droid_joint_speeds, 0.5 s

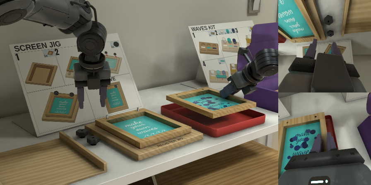R joints 37 56 -99 108 29 -44 -112, 461 -241 78, 76 8 -64, 11 -99 1, 19. L joints 38 57 -64 110 -55 -39 -75, 458 254 121, 36 -9 -93, 24 97 0, 50. Torso joints 687. Base. Camera -548 622 450, 85 -44 -27, -46 -89 -1

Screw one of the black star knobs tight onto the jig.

[0.00, 0.00, 0.00, 0.00, 0.00, 0.00, 0.00, 1.00, 0.43, -0.42, -0.29, -0.60, -0.65, 0.09, 2.04, 0.47, 0.001, 0.000, 0.000, 0.000]
